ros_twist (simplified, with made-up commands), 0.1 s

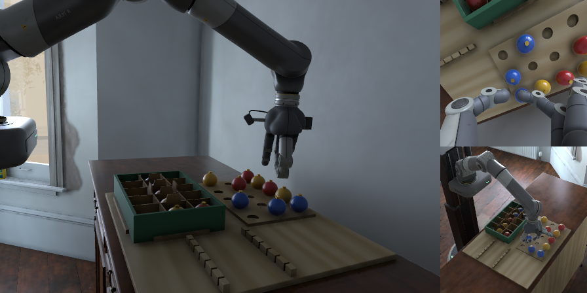R 730 -157 1074, -1 0 -100, 46 89 0, 13, tips 0 -19 158, 30 119 162, 0 17 160, -30 125 157. Base. Camera 261 -821 1277, 40 90 -17, 91 -40 5

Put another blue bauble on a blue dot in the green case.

twist: {linear: {x: 0.161, y: -0.003, z: -0.026}, angular: {x: 0.02, y: -0.01, z: 0.24}}
gripper: {position: 0.013}
thumb: {thumb_x: 0.000, thumb_y: 0.000, thumb_z: 0.000}
index: {index_x: 0.000, index_y: 0.000, index_z: 0.000}
middle: {middle_x: 0.000, middle_y: 0.000, middle_z: 0.000}
ring: {ring_x: 0.000, ring_y: 0.000, ring_z: 0.000}
cmd_vel: {linear: {x: 0.000, y: 0.000}, angular: {z: 0.00}}
